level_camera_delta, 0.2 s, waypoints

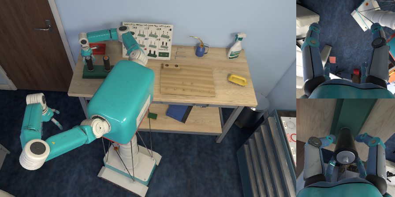R -428 1394 1314, 0 100 0, -41 0 -91, 63, tips 0 -38 123, 38 0 123, 0 38 123, -38 0 123. L -500 1161 624, -1 100 -1, 40 1 92, 126, tips 0 73 123, 73 0 123, 0 -73 123, -73 0 123. Base. Camera 1552, 2 83 56, 100 -3 0

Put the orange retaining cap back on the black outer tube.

R500486500t500500500i500500500m500501500r499500500 L500500500 B500500500
